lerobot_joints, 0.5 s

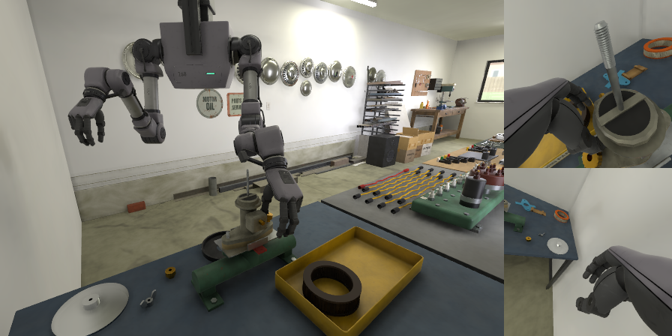R joints 3 0 138 0 -105 0, 410 -271 327, 0 0 -100, 100 0 0, 36, tips 15 21 124, 23 72 126, 5 72 125, -11 40 66, -27 38 59. L joints 25 2 69 -10 -57 38, 639 309 156, 10 -17 -98, -85 -53 0, 62, tips 18 -7 124, 24 -84 125, 5 -84 125, -11 -40 66, -27 -37 59. Torso joints 667. Base. Camera 1164 283 466, -95 -5 -30, -5 100 -1
{"right_j1.pos": 3.2, "right_j2.pos": 0.1, "right_j3.pos": 138.4, "right_j4.pos": 0.0, "right_j5.pos": -104.6, "right_j6.pos": 0.4, "right_grip.pos": 38, "right_thumb_x.pos": 14.7, "right_thumb_y.pos": 20.9, "right_thumb_z.pos": 124.2, "right_index_x.pos": 22.8, "right_index_y.pos": 72.4, "right_index_z.pos": 125.7, "right_middle_x.pos": 5.0, "right_middle_y.pos": 72.3, "right_middle_z.pos": 125.4, "right_ring_x.pos": -11.3, "right_ring_y.pos": 40.4, "right_ring_z.pos": 65.6, "right_little_x.pos": -27.1, "right_little_y.pos": 37.6, "right_little_z.pos": 59.2, "left_j1.pos": 25.0, "left_j2.pos": 1.9, "left_j3.pos": 68.9, "left_j4.pos": -10.3, "left_j5.pos": -57.1, "left_j6.pos": 38.0, "left_grip.pos": 65, "left_thumb_x.pos": 17.7, "left_thumb_y.pos": -7.1, "left_thumb_z.pos": 124.1, "left_index_x.pos": 23.9, "left_index_y.pos": -84.2, "left_index_z.pos": 125.2, "left_middle_x.pos": 5.0, "left_middle_y.pos": -84.1, "left_middle_z.pos": 124.9, "left_ring_x.pos": -11.3, "left_ring_y.pos": -40.0, "left_ring_z.pos": 65.8, "left_little_x.pos": -27.0, "left_little_y.pos": -37.4, "left_little_z.pos": 59.5, "t1.pos": 667.3, "forward.pos": 0.0, "left.pos": 0.0, "turn_left.pos": 0.0}

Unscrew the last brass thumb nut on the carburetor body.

{"right_j1.pos": 3.3, "right_j2.pos": 0.4, "right_j3.pos": 138.4, "right_j4.pos": 0.2, "right_j5.pos": -104.7, "right_j6.pos": 0.5, "right_grip.pos": 38, "right_thumb_x.pos": 14.6, "right_thumb_y.pos": 20.3, "right_thumb_z.pos": 124.2, "right_index_x.pos": 23.1, "right_index_y.pos": 72.9, "right_index_z.pos": 125.3, "right_middle_x.pos": 5.0, "right_middle_y.pos": 72.9, "right_middle_z.pos": 125.4, "right_ring_x.pos": -11.5, "right_ring_y.pos": 40.3, "right_ring_z.pos": 65.1, "right_little_x.pos": -27.2, "right_little_y.pos": 37.7, "right_little_z.pos": 59.1, "left_j1.pos": 19.5, "left_j2.pos": 2.7, "left_j3.pos": 77.2, "left_j4.pos": -9.0, "left_j5.pos": -59.8, "left_j6.pos": 37.3, "left_grip.pos": 61, "left_thumb_x.pos": 14.6, "left_thumb_y.pos": -10.9, "left_thumb_z.pos": 124.1, "left_index_x.pos": 24.2, "left_index_y.pos": -84.4, "left_index_z.pos": 125.2, "left_middle_x.pos": 5.0, "left_middle_y.pos": -84.2, "left_middle_z.pos": 124.9, "left_ring_x.pos": -11.4, "left_ring_y.pos": -40.0, "left_ring_z.pos": 65.6, "left_little_x.pos": -27.1, "left_little_y.pos": -37.4, "left_little_z.pos": 59.3, "t1.pos": 667.3, "forward.pos": -0.1, "left.pos": 0.2, "turn_left.pos": 0.0}
